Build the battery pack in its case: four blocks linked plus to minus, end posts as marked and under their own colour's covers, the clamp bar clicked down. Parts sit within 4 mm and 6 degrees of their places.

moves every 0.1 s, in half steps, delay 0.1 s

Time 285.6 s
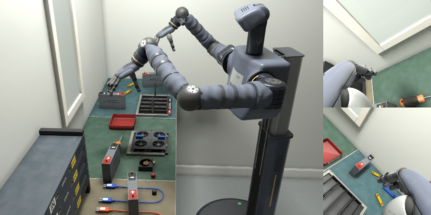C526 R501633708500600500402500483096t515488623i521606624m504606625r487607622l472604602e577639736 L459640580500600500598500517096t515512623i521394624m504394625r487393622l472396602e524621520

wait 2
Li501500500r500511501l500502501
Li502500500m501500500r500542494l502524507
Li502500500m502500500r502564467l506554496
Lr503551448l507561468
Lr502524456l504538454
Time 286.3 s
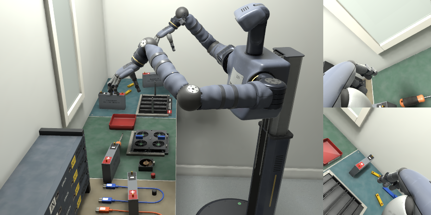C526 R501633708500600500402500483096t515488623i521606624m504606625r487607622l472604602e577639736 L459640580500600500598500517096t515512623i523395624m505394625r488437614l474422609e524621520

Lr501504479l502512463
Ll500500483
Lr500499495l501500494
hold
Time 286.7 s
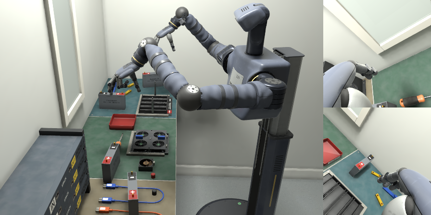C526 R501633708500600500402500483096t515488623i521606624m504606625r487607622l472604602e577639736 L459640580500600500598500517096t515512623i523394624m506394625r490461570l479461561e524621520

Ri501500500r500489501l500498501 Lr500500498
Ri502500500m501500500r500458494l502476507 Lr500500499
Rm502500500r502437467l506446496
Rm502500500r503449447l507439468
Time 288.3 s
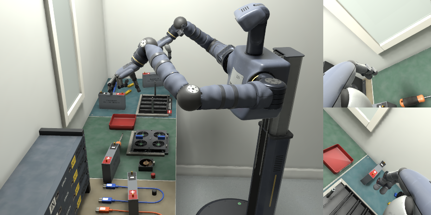C526 R497645683500600501402501483063t515507624i523585625m506586625r490540566l479539560e572633736 L459640580500600500598500517096t515512623i523394624m506394625r490460567l479461559e524621520

R486546402t500501500i500499500m500499500r500499500l500500499
R486546400t501510499i500494500m500493499r500500499l500500499
R486546400t500496500i500502500m500499500r500500501l500500501
R486546400m500501500
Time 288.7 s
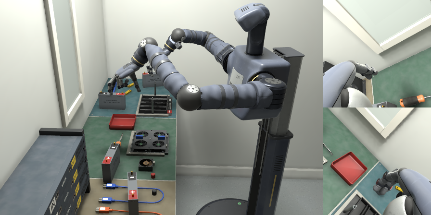C526 R494654664500600501402501483055t515513624i523582625m506584625r490540566l479539559e562623734 L459640580500600500598500517096t515512623i523394624m506394625r490460567l479461559e524621520

R484546400
R484546402e402420430
R484546402e404414412
R484544402e408418394
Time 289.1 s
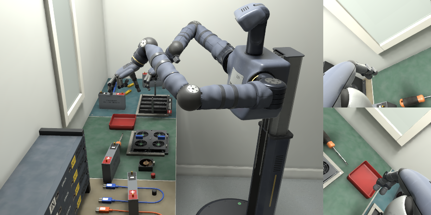C526 R491665642501600501402501483059t515510624i524584625m506585625r490540566l479539560e542606723 L459640580500600500598500517096t515512623i523394624m506394625r490460567l479461559e524621520

R485544404e412448391
R487542406
R488534422
R491524447
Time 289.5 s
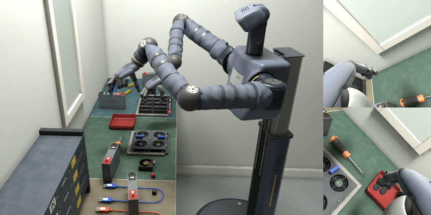C526 R488676619500600501402501483060t515510624i524584625m506585625r490540566l479539560e519593694 L459640580500600500598500517096t515512623i523394624m506394625r490460567l479461559e524621520

R497514472
hold
R500500500
hold
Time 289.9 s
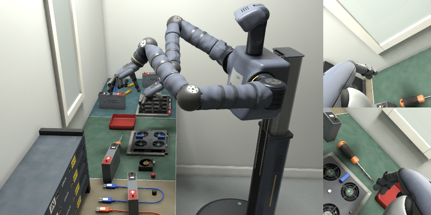C526 R487679613500600500401500483060t515510624i524584625m506585625r490540566l479539560e516594690 L459640580500600500598500517096t515512623i523394624m506394625r490460567l479461559e524621520

hold
B499500496
R500498500 B496500485
B491500471
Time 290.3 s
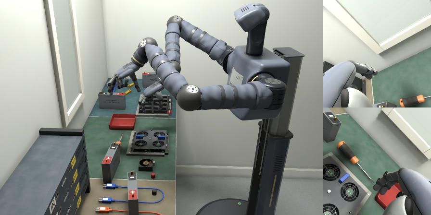C526 R487679613500600500401500483060t515510624i524584625m506585625r490540566l479539560e517594690 L459640580500600500599500517096t515512623i523394624m506394625r490460567l479461559e524621520

R504498504 B487500457
R505498507 L505496509 B484501445
B482501436
B480501431
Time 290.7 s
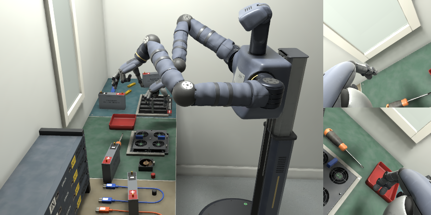C526 R494679629500600500400500495060t515510624i524584625m506585625r490540566l479539560e534594702 L463640600500600500600500505096t515512623i523394624m506394625r490460567l479461559e520621532

B479501429
B478501428
R502498500 B479501431
B481501437
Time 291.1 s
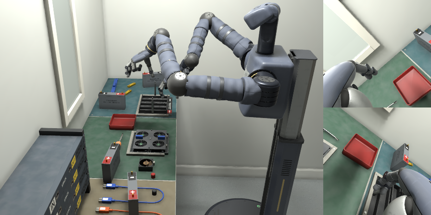C526 R515679657500600500402500519060t515510624i524584625m506585625r490540566l479539560e575594719 L477640636500600500598500481096t515512623i523394624m506394625r490460567l479461559e516621559

B484501445
B488501457
R496502496 B491501471
L496502496 B495500485
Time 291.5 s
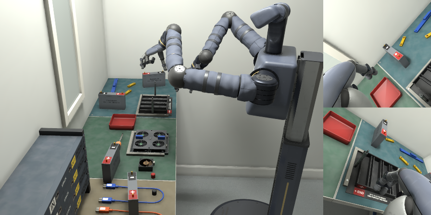C526 R531678672500600500406500533060t515510624i524584625m506585625r490540566l479539560e594594723 L490640656500600500594500467096t515512623i523394624m506394625r490460567l479461559e516621572

R496500496 L497500494 B499500493
B500500487
L496502500 B500500473
R502500504 L504500504 B500500457
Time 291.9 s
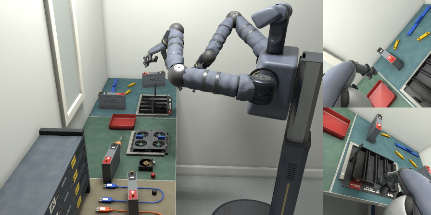C526 R535679675500600500408500538060t515510624i524584625m506585625r490540566l479539560e603594725 L493640662500600500592500462096t515512623i523394624m506394625r490460567l479461559e516621578

L507498507 B500500445
L505498507 B500500436
L502500502 B500500431
R502500500 B500500429
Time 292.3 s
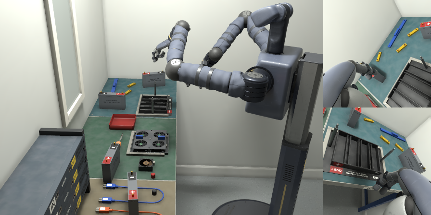C526 R550679692500600500416500554060t515510624i524584625m506585625r490540566l479539560e627594728 L507640686500600500584500446096t515512623i523394624m506394625r490460567l479461559e514621601

B500500430
B500500434
R500498498 B500500441
B500500450
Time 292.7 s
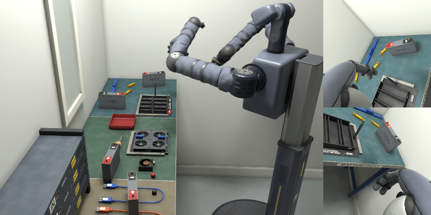C526 R569679706500600500427500569060t515510624i524584625m506585625r490540566l479539560e648594728 L526640708500600500573500431096t515512623i523394624m506394625r490460567l479461559e516621620

B500500462
R496500498 B500500477
L496498498 B500500491
R496500498 L494500495
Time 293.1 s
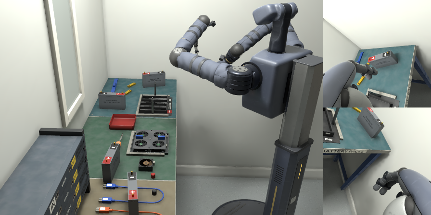C526 R582679713500600500436500577060t515510624i524584625m506585625r490540566l479539560e664594725 L540640721500600500564500423096t515512623i523394624m506394625r490460567l479461559e519621635

hold
hold
hold
hold
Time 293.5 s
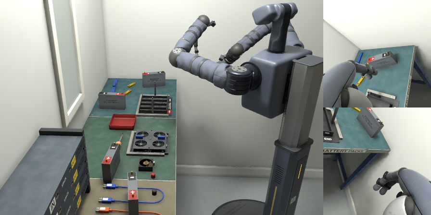C526 R582679713500600500436500577060t515510624i524584625m506585625r490540566l479539560e663594725 L539640720500600500564500423096t515512623i523394624m506394625r490460567l479461559e519621634

L492500481500498500500t500492501i501511501m500508500
L480500458500494500500t500488501i501515501m500512500
L467500432500490500500t500488501i500513500m500512500
L458500413500488500500t500488500i500511500m500512500
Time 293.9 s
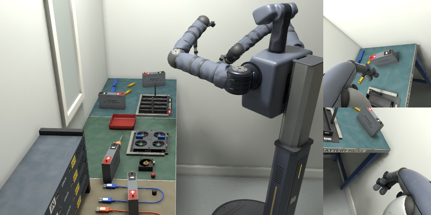C526 R582679713500600500436500577060t515510624i524584625m506585625r490540566l479539560e663594725 L537640716500600500565500424088t515505624i524405626m506401625r490460567l479461559e516622631

L453500405500486500500t500493500i500505500m500511500e447498422
L453500403498486500500t500494500i500505500m500505500e449470408
L456500399498486500500t500499500i500501500m501500500e454468401
L456502399498486500500t500487500i499507500m500504499r500500498l500499499e461486404
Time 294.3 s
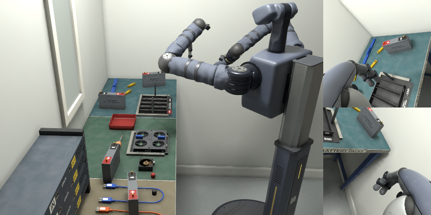C526 R582679713500600500436500577060t515510624i524584625m506585625r490540566l479539560e664594725 L526641693500600500573501432065t515494624i524415625m506414625r490460567l479461559e502619609

L456504399498486500500t500497500i500501500m500502500r500500499l500499500e470482401
L456504399498486498500t500488500i500506500m500507500r500500499l500500499e476486397
L458504399500486498500t500504500i500497500m500500501r500500501l500500501e484500400
L460504400500486500500m500499500
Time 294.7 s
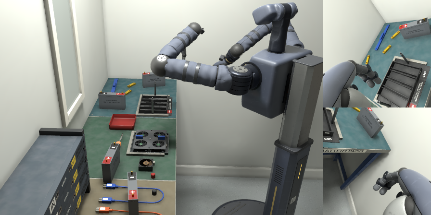C526 R582679713500600500436500577060t515510624i524584625m506585625r490540566l479539560e664594725 L517641671500600500580500441052t515485625i524419625m506418625r490460565l479461559e497618586

L460506400498486500500
L460508400498486500500
L462508400498488500500
L462510400498488500500
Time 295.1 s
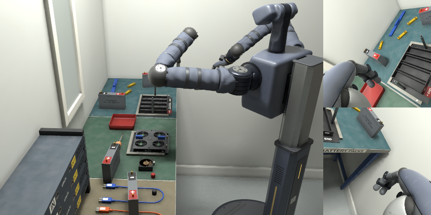C526 R582679713500600500436500577060t515510624i524584625m506585625r490540566l479539560e664594725 L509643651500600501586500448060t515491625i523416625m506416625r490460566l479461560e497620569

L464512398498486500500
L464512398500486500500
L466512398500486500500
L468514398498488500500
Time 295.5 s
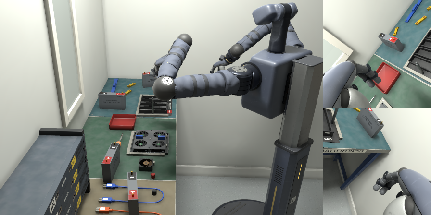C526 R582679713500600500436500577060t515510624i524584625m506585625r490540566l479539560e664594725 L501645628500600501590500457061t515491625i523416625m506415625r490460566l479461560e503624543

L468514398498488500500
L468516398500486500500
L472518397500486500500
L474518395500488500500e594508419
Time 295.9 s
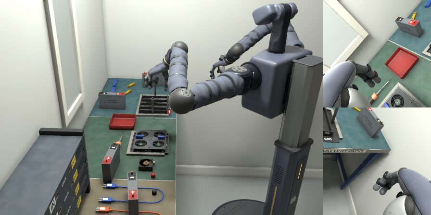C526 R582679713500600500436500577060t515510624i524584625m506585625r490540566l479539560e664594725 L493649603500600500595500468061t515491625i523416625m506415625r490460566l479461560e525625515

L474520397500488500500e595512431
L474522397500488500500e594510441
L476524397498488500500e595512453
L478524397500488502500e592514461
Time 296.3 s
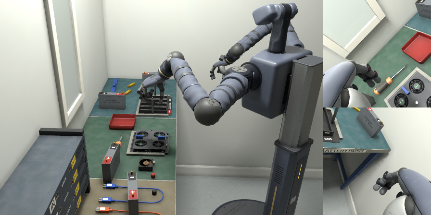C526 R582679713500600500436500577060t515510624i524584625m506585625r490540566l479539560e664594725 L488653582500600500597500476061t515491625i523416625m506415625r490460566l479461560e541627504

L480526398500488502500e585512472
L482528396498488500500e579512478
L482530396500488500500e574514483
L484530396500488500500e563518490
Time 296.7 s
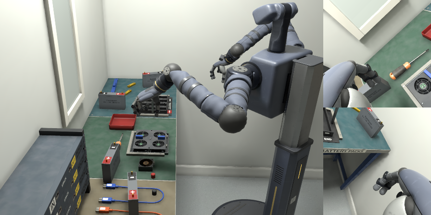C526 R582678713500600500436500577060t515510624i524584625m506585625r490540566l479539560e663594725 L483659559500600500599500484061t515491625i523416625m506415625r490460566l479461560e560630497

L486530398500488500500
L486532398500488500500
L486530398498490500500
L486530398498490502500e528516501
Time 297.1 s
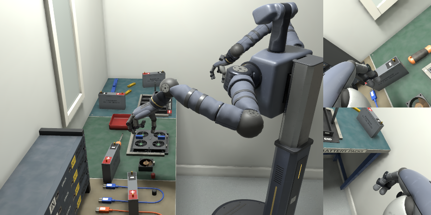C526 R582679713500600500436500577060t515510624i524584625m506585625r490540566l479539560e663594725 L480667533501600501600499494061t515491625i523416625m506415625r490460566l479461560e575634495

L486532396500488502500e522522502
L484530396500488500500
L484530396498488500500
L486532400498488500500
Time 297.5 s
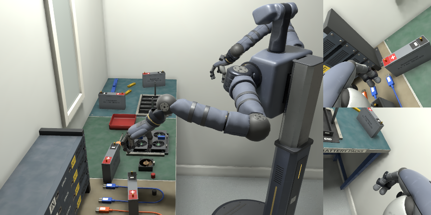C526 R582679713500600500436500577060t515510624i524584625m506585625r490540566l479539560e663594725 L476674510500600501600500503061t515491625i523416625m506415625r490460566l479461560e578637496

L487534404500490500500
L488534414500492502500
L492536443498494502500e492522503
L495534471498496500500
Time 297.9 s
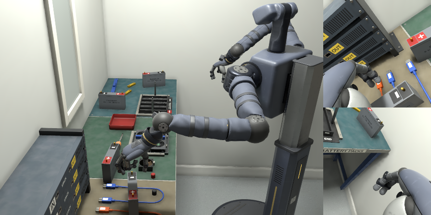C526 R582679713500600500436500577060t515510624i524584625m506585625r490540566l479539560e663594725 L474681492500600501600500509061t515491625i523416625m506415625r490460566l479461560e577639496

L499520490
hold
hold
hold
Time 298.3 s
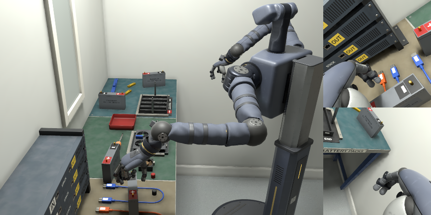C526 R582679713500600500436500577060t515510624i524584625m506585625r490540566l479539560e663594725 L473686488500600500599500511061t515491625i523416625m506415625r490460566l479461560e577642496

L500510500t500496500i500504500m500504500
L498522500t500495500i500505500m500505500
L498526498500500502500t500495500m500505500
L500524500t500496500i500505500m500505500
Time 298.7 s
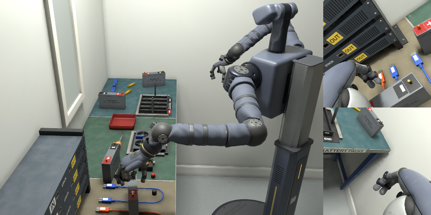C526 R582679713500600500436500577060t515510624i524584625m506585625r490540566l479539560e663594725 L473688488500600500599500511055t515488625i523419625m506418625r490460566l479461560e577642496

L502524500t500496500i500505500m500505500
L500520500t500496500i500505500m500505500
L500512500t500496500i500505500m500505500
Lt500496500i500505500m500505500
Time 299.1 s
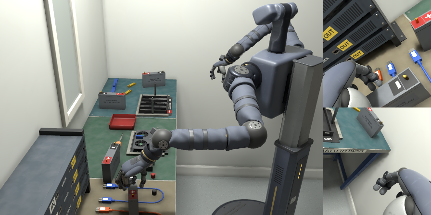C526 R582679713500600500436500577060t515510624i524584625m506585625r490540566l479539560e663594725 L473693488500600500599500511043t515483625i523425625m506425625r490460566l479461560e577645497

L500500500t500496500i500505500m500505500
Lt500496500i500505500m500505500
Lt500495500i500505500m500505500
Lt500495500i501500500m500499500
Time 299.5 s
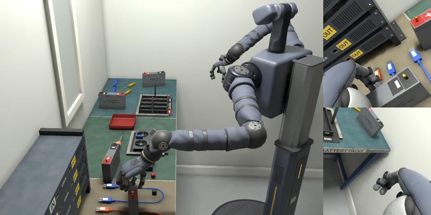C526 R582679713500600500436500577060t515510624i524584625m506585625r490540566l479539560e663594725 L473694488499600500599501511033t515478625i523430626m506430626r490460566l479461560e577645497

Lt500499500i500501500m500501500
Lt500488497i499507498m500507498r500500498l500500499
Lt502476492i498515496m500514495r500500497l500500497
Lt503467488i498519494m499518493l501500497
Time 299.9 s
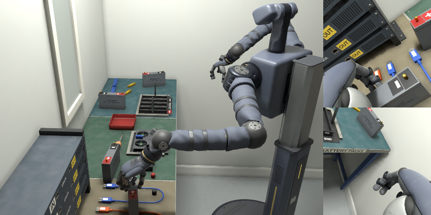C526 R582679713500600500436500577060t515510624i524584625m506585625r490540566l479539560e663594725 L473694488499600500599501511029t515475624i523432625m507432625r490460564l478461558e577645497

Lr500500497
Li498518494m499517493r500500497l501499498
L500496500t503468488l501500498
L500478500r500500497l500500498
L502454502l500500498
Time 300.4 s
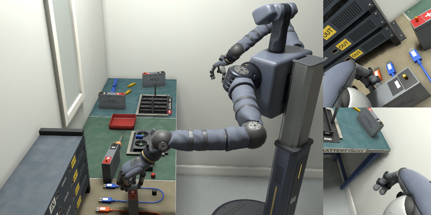C526 R582679713500600500436500577060t515510624i524584625m506585625r490540566l479539560e663594725 L473693488500600500599500511028t515475624i524432625m506432625r490460561l479460555e577644497

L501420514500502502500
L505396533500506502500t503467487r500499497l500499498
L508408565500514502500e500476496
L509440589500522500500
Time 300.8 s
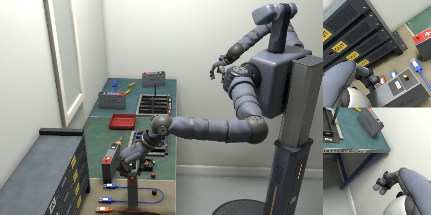C526 R582678713500600500436500577060t515510624i524584625m506585625r490540566l479539560e663594725 L474676495499600500600501506028t515475624i524432625m506432625r490459558l479459552e577638496

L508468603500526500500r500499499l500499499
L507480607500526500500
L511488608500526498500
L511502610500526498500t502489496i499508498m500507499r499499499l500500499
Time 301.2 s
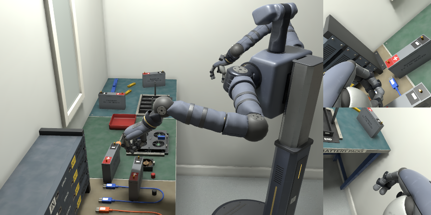C526 R582678713500600500436500577060t515510624i524584625m506585625r490540566l479539560e664594725 L475671515499600499599501488000t516452617i522444622m506446620r490459557l478458552e577637495

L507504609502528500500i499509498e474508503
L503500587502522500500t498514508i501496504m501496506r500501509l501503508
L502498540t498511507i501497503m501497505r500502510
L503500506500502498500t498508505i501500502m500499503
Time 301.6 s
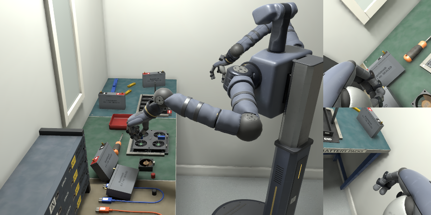C526 R582679713500600500436500577060t515510624i524584625m506585625r490540566l479539560e663594725 L476671536499600500596501471000t516456621i523443625m506446624r490459561l479461555e572637496

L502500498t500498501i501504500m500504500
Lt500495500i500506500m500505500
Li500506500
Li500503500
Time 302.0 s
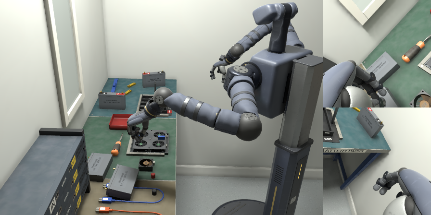C526 R582679713500600500436500577060t515510624i524584625m506585625r490540566l479539560e663594725 L476671536500600500596500471000t515459624i524447626m506448626r490460566l479461559e571636496

Lt500506502i501492502m499504496
Lt500522503i501475503m498513480
Lt499535502i496459501m498513463
Lt501538499i493462498m501505460
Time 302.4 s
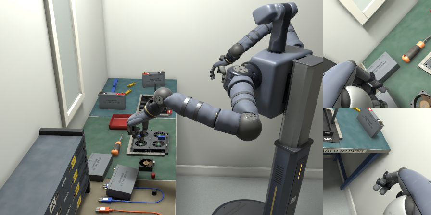C526 R582679713500600500436500577060t515510624i524584625m506585625r490540566l479539560e663594725 L476671536500600500596500471011t515471627i525432629m505458613r490460566l479461559e571636496

Lt500534495i494472495m501496470
Li494485496
Lt500512497
Lm501499498
